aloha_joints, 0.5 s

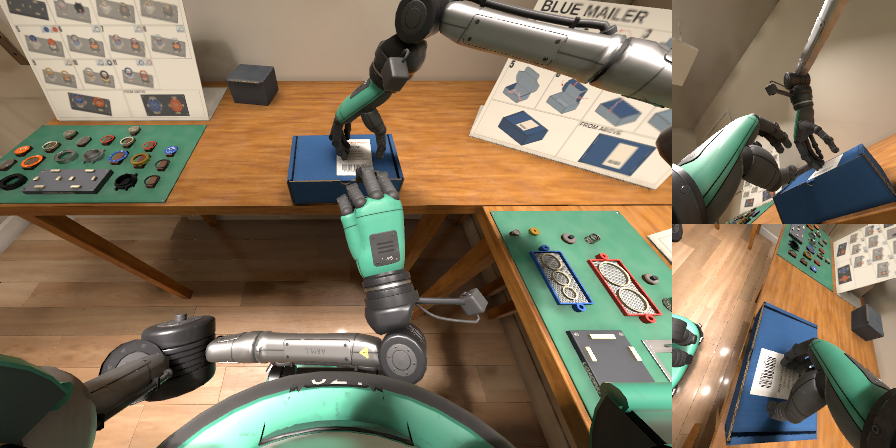R joints 102 35 -89 91 100 -70 -17, 515 -50 972, -7 -22 -97, 30 93 -23, 58, tips 15 9 124, 20 82 126, 4 83 125, -13 85 122, -27 87 110. L joints 30 9 -84 120 -86 -97 66, 378 -48 1006, 92 18 -35, -33 -9 -94, 26, tips 15 -26 124, 24 -67 125, 6 -67 125, -10 -40 66, -21 -39 59. Torso joints 233. Base. Head 0 48. Camera 136 0 1272, 56 0 -83, 0 -100 0
[0.531, 0.153, -1.460, 2.086, -1.502, -1.697, 1.157, 0.27, 0.015, -0.026, 0.124, 0.024, -0.067, 0.125, 0.006, -0.067, 0.125, -0.010, -0.040, 0.066, -0.021, -0.039, 0.059, 1.776, 0.613, -1.557, 1.592, 1.742, -1.223, -0.293, 0.61, 0.015, 0.009, 0.124, 0.020, 0.082, 0.126, 0.004, 0.083, 0.125, -0.013, 0.085, 0.122, -0.027, 0.087, 0.110, 0.233, 0.000, 0.000, 0.000, 0.001, 0.838]

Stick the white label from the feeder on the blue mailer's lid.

[0.531, 0.152, -1.459, 2.084, -1.500, -1.696, 1.158, 0.27, 0.015, -0.026, 0.124, 0.024, -0.067, 0.125, 0.006, -0.067, 0.125, -0.010, -0.040, 0.066, -0.021, -0.039, 0.059, 1.754, 0.553, -1.537, 1.430, 1.755, -1.249, -0.399, 0.65, 0.015, 0.009, 0.124, 0.022, 0.088, 0.126, 0.004, 0.086, 0.126, -0.013, 0.085, 0.122, -0.027, 0.087, 0.110, 0.233, 0.000, 0.000, 0.000, 0.001, 0.837]
